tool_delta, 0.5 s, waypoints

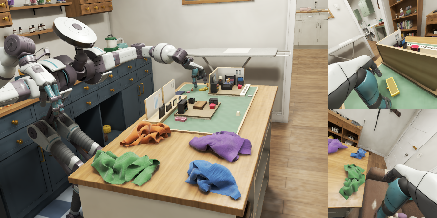R -455 370 1138, 1 100 0, 68 -1 -73, 119, tips 21 -14 152, 30 130 154, 6 130 155. L 213 613 2175, 16 98 -15, -74 2 -68, 51, tips 21 -9 153, 21 -106 155, 9 -54 93. Base. Camera 670, -2 34 94, 100 7 0

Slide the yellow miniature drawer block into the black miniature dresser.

R500500500t500500500 L513501530500500500501t500500500i500500500m500500500 B500500500
